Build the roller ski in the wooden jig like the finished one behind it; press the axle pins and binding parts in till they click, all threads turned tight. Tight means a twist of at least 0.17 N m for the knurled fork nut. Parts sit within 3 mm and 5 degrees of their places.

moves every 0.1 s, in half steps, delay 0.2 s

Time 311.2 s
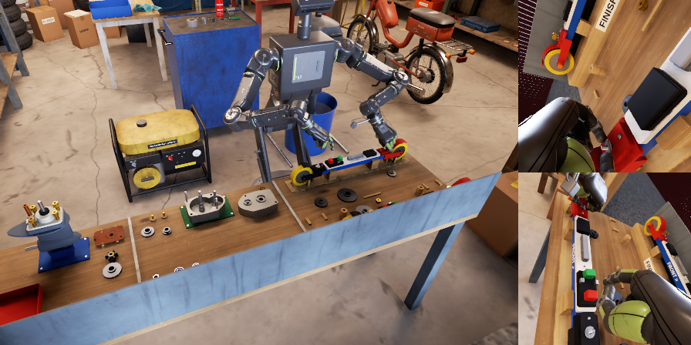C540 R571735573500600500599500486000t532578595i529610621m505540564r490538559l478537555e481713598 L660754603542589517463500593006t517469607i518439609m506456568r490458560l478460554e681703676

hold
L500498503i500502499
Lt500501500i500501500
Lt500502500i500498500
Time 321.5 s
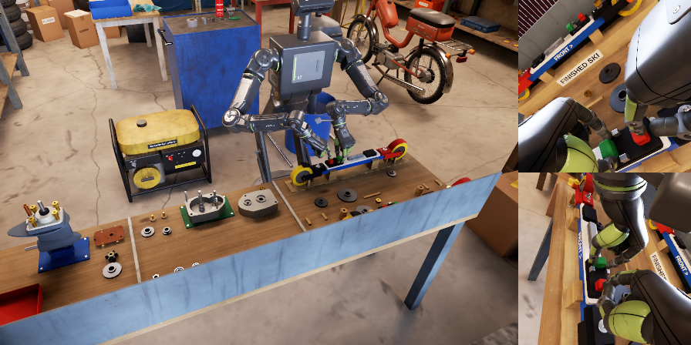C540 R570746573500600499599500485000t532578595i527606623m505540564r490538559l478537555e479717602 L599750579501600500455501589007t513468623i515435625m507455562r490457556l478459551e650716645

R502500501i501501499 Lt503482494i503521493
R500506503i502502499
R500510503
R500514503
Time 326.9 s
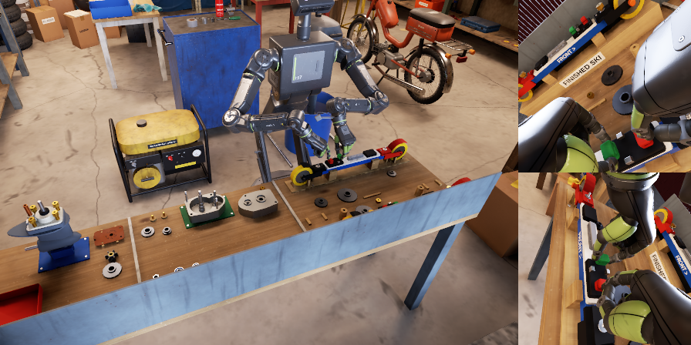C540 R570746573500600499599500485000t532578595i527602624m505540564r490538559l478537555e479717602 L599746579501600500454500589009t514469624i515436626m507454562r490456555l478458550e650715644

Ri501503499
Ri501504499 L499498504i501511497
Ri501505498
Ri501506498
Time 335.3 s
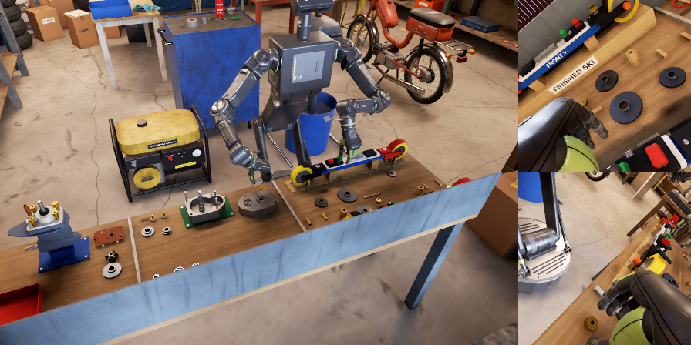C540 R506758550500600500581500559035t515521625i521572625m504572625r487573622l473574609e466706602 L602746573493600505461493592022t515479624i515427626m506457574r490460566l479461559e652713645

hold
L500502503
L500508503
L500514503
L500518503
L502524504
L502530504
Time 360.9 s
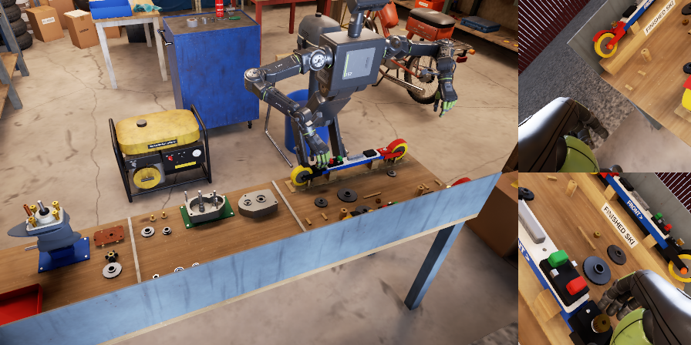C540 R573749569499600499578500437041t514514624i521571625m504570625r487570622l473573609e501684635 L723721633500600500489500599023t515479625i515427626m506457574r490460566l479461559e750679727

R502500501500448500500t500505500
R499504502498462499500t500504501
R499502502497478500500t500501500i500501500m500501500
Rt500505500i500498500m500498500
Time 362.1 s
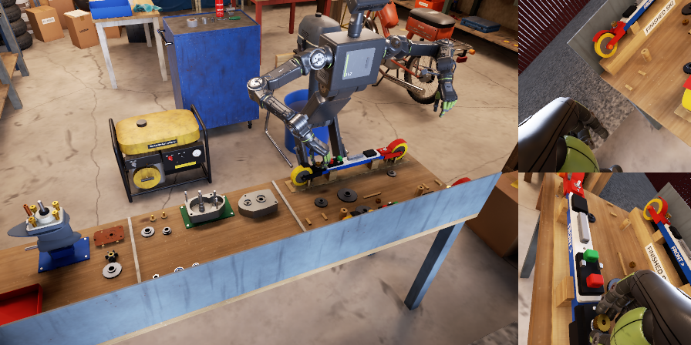C540 R573749569500600499598500479018t515530624i521563625m504563626r487562622l473565609e505693632 L723721633500600500489500599023t515479625i515427626m506457574r490460566l479461559e750679727

Rt500504499m500498499r500497500l500496500
Rt501511496i499494498m500495498
Rt501514495i499492497m500494498
hold
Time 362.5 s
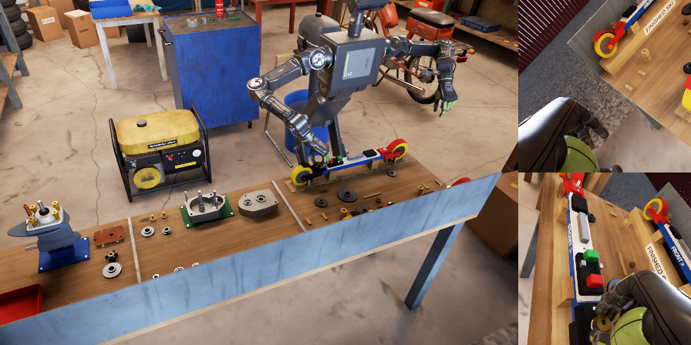C540 R572749569499600499598500479015t516532624i521562625m504563625r487557622l473560609e505693632 L723721633500600500489500599023t515479625i515427626m506457574r490460566l479461559e750679727

Rm501494498r500499500l500499500
Ri500492498
R499498502500504500500
R499498502500528500500
R498500503502554501500
R498500503502566501500t500514496
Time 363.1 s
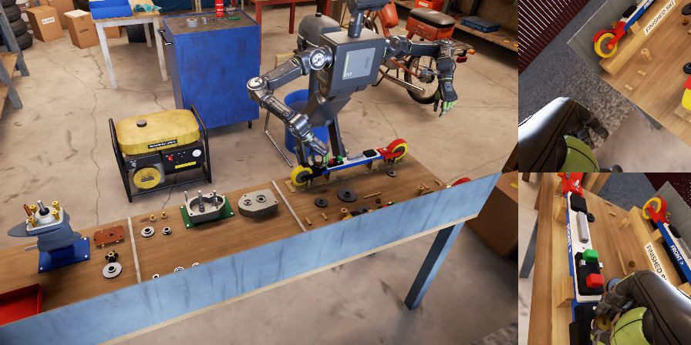C540 R573749569499600499596500471014t516533624i522562625m504562625r487556622l472559609e504691633 L723721633500600500489500599023t515479625i515427626m506457574r490460566l479461559e750679727

R499500504500568500500t501517495i499490497m500492498
R500500503500568500500t502518494i499489496m500491497
R500500503500566500500
R499500502500566500500
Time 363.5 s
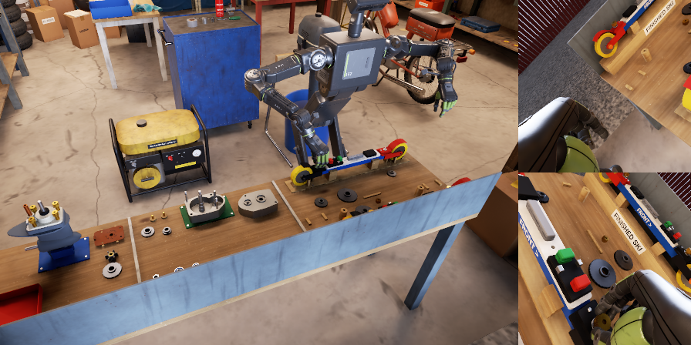C540 R573749569499600500570500429014t515534624i522562625m504563626r487556622l472558609e501683635 L723721633500600500489500599023t515479625i515427626m506457574r490460566l479461559e750679727

R499500502500568500500
R499500502500572500500
R499500502500572500500
R499500502500570500500
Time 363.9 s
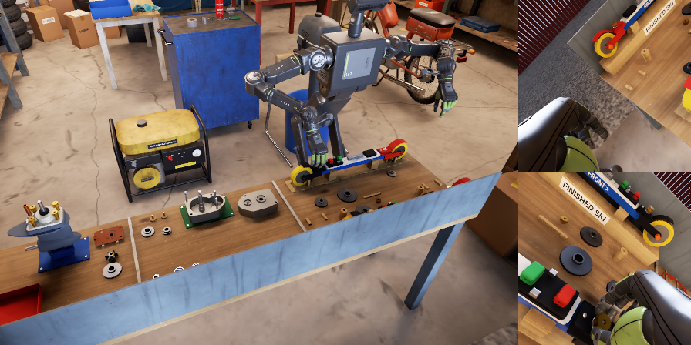C540 R573749569500600499527499404013t515534624i522562625m504563626r487556622l472558609e503690635 L723721633500600500489500599023t515479625i515427626m506457574r490460566l479461559e750679727

R499500502500570500500
R499500502502570501500
R496500502502568501500
R496500502502568501500t502516495
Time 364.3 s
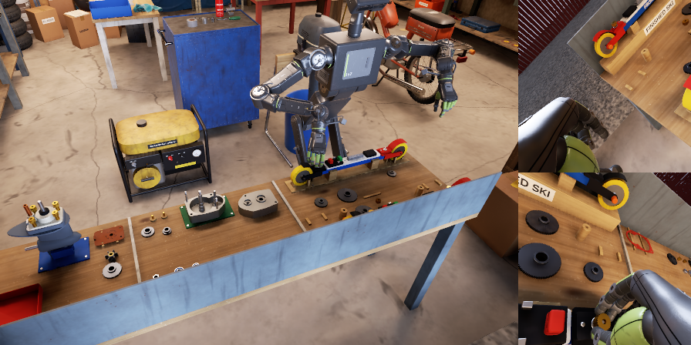C540 R573749568501600499475499403013t515534624i522562625m504563626r487556622l472558609e512707631 L723721633500600500489500599023t515479625i515427626m506457574r490460566l479461559e750679727

R496498502502568501500t502517494
R498498503502552501500i498489496
R498500503500528503500t503518493
R496500505502516501500
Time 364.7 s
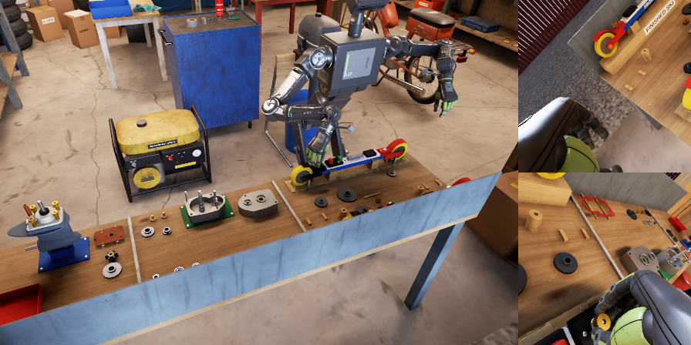C540 R574749568501600499434500424013t514534624i522561625m504563626r487556622l473558609e525719626 L723721633500600500489500599023t515479625i515427626m506457574r490460566l479461559e750679727

R498498506500512500500e502486484
R499498502500494500500e494496501
hold
hold
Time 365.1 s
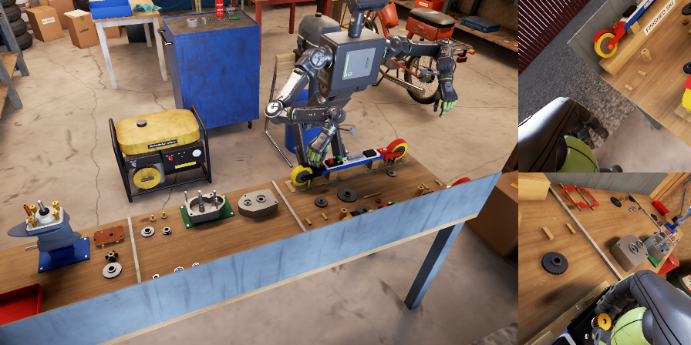C540 R574749568500600499430499429013t514534623i521562625m504563626r487556622l473558609e526719625 L723721633500600500489500599023t515479625i515427626m506457574r490460566l479461559e750679728

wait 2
Rt502509497i499494498m500495498
Rt501500500i500500501m500499500
Rt500498500i500502500m500502500r500502500l500502500
Rt500496500i500504500m500505500r500505500l500505500
Rt500494500i500506499m500506499r500510500l501509500
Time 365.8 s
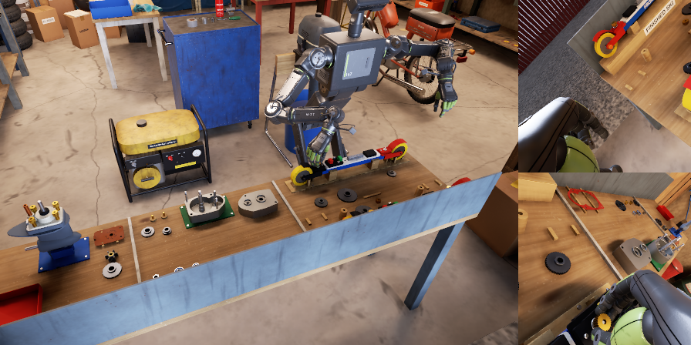C540 R573749568500600499432499427016t515532624i522563626m503564626r487557622l472559609e526719625 L723721633500600500489500599023t515479625i515427626m506457574r490460566l479461559e750679727

Rt500494500i500506499m501505499r500511500l500509500
R499498502i500503500m501502500l500508500
Rt501498501i500500501
Rm500499500
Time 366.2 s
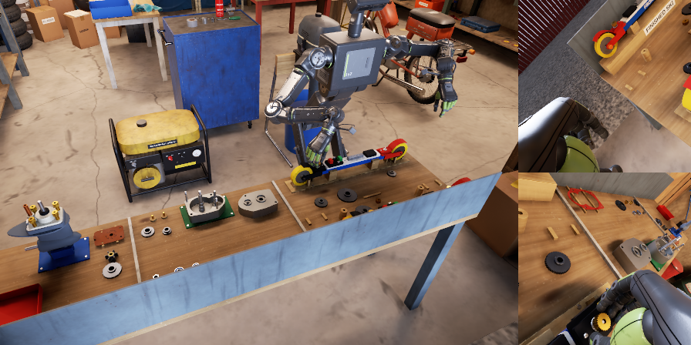C540 R573749568500600499432499427028t514526624i522569625m504569625r487568622l473569609e526719625 L723721633500600500489500599023t515479625i515427626m506457574r490460566l479461559e750679727

hold
R498496503500492500500
R496494505500478500500
R495494504500454500500
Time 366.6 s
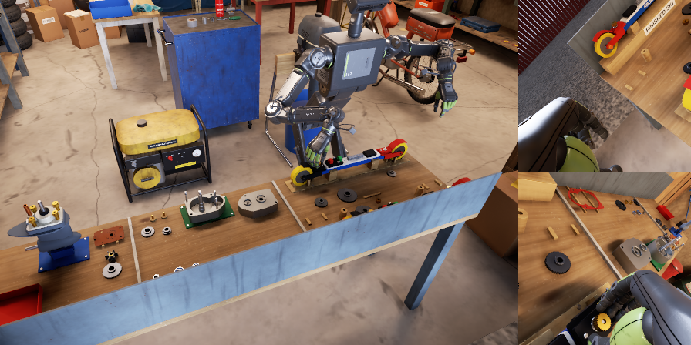C540 R574749568500600499433499425028t515525625i521568626m504569625r487569622l473571609e526719625 L723721633500600500489500599023t515479625i515427626m506457574r490460566l479461559e750679727

R496496502500426500500
R498498503500408500500
R499498502498402499500
R499498502500402497500
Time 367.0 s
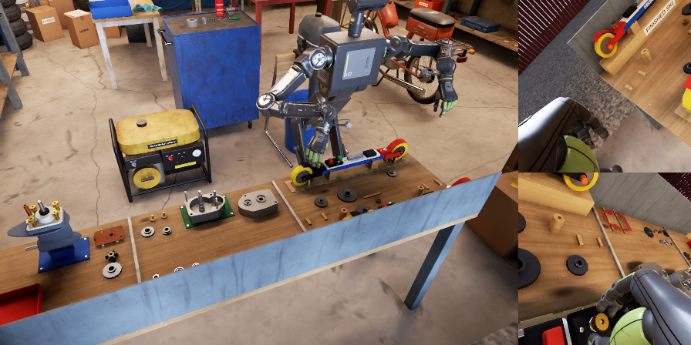C540 R573749569499600500477499403028t515525625i522568626m504569625r488568622l473571609e512708631 L723721633500600500489500599023t515479625i515427626m506457574r490460566l479461559e750679727

R499498502501402498500
R500496500500408497500e471404505
R500496500500422497500
R498496499498432499500
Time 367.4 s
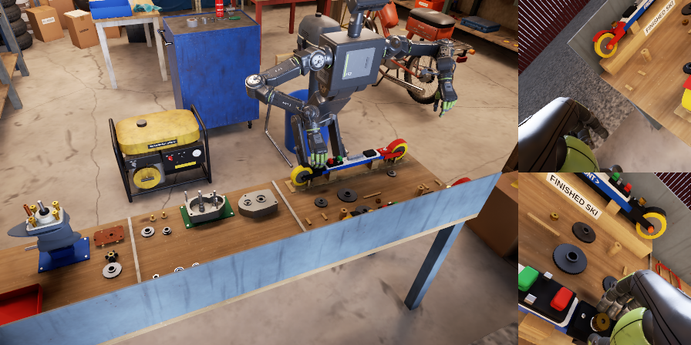C540 R573749569499600500547500412028t515525625i522568626m504569625r487569622l473571609e501686635 L723721633500600500489500599023t515479625i515427626m506457574r490460566l479461559e750679727

R498498499498434499500
R498498499498434499500
R500498500498432499500
R500498503498438499500
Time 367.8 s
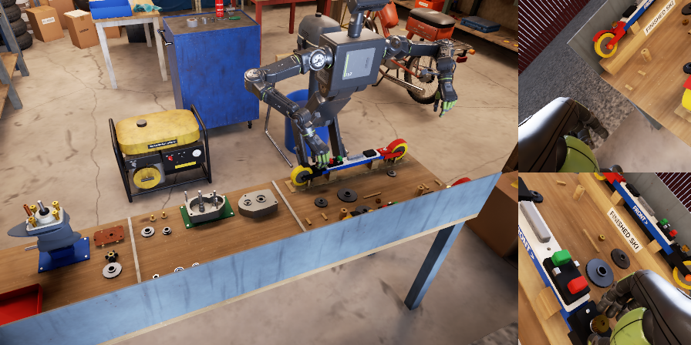C540 R573749569499600499583500445028t515525625i522568626m504569625r487569622l473571609e502685634 L723721633500600500489500599023t515479625i515427626m506457574r490460566l479461559e750679727

R499500504500452497500
R496502505500470500500
hold
hold
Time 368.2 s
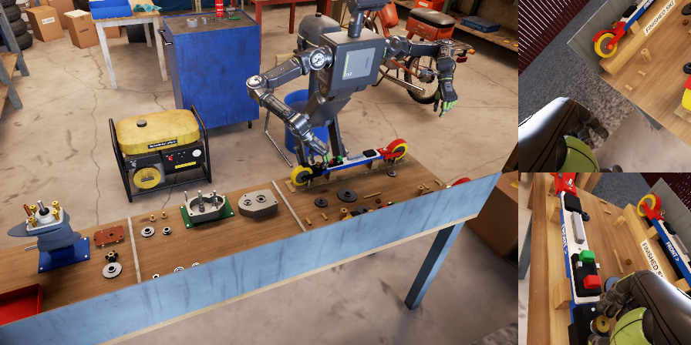C540 R572749569500600499597499478028t515525625i522568626m504569625r487569622l473571609e505691632 L723721633500600500489500599023t515479625i515427626m506457574r490460566l479461559e750679727

R500498503500500500500
hold
Rt500506500i499493500m500495500r500495500l500495500
hold
R499498502t500506500i500493500m500495500r500494500l500495500
Rt500506500i500493500m500495500r500494500l500494500
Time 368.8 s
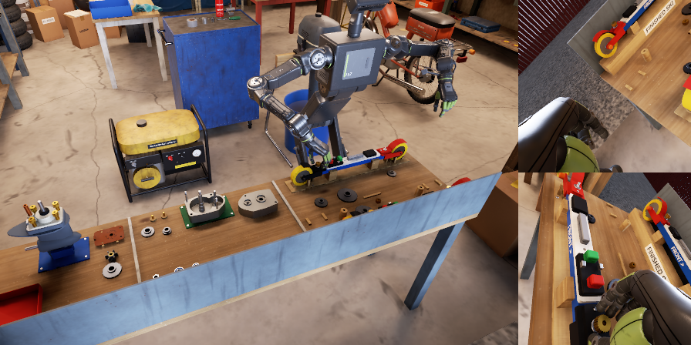C540 R572749569500600499598500479023t515527625i521565626m504566625r487567622l472569610e505692632 L723721633500600500489500599023t515479625i515427626m506457574r490460566l479461559e750679727

Rt500505500i500498499m500495500r500494500l500494500
Rt500504498i500496498m500499499r500494500l500493500
Rt500509496i500493497m500498498
Rt501515495i499490497m500497498
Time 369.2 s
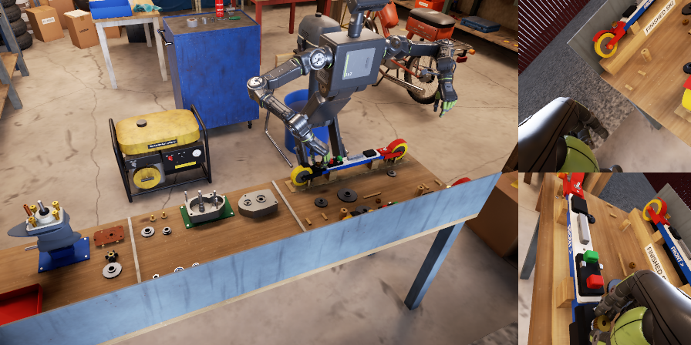C540 R573749569500600499598500479016t515531625i521562626m504563626r487560622l472562610e505692632 L723721633500600500489500599023t515479625i515427626m506457574r490460566l479461559e750679727

hold
Rt501513496
Rm501496498
Rm501495498
Rt500510497i500492497m501496498
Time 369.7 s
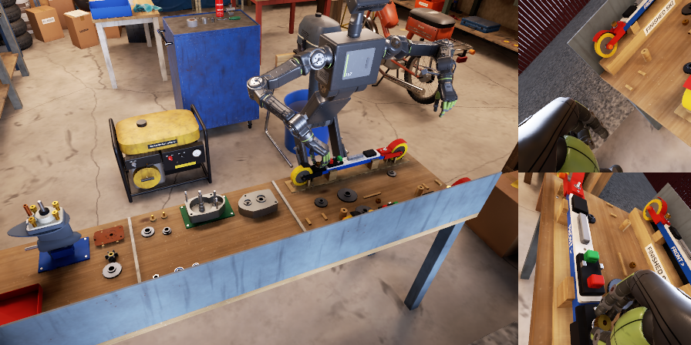C540 R572749569500600499598500479014t516533624i521561626m504563625r487557622l472558609e505692632 L723721633500600500489500599023t515479625i515427626m506457574r490460566l479461559e750679727

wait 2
Rt500507498i499494498m500497499
Rt500502500i500498500m500499500
R498498499t500499500i500501500m500501500r500501500l500501500
Rt500497500i500503500m500504500r500504500l500504500
R498500499i500503500
Rt500498500
Rm500499500
Rm500498500
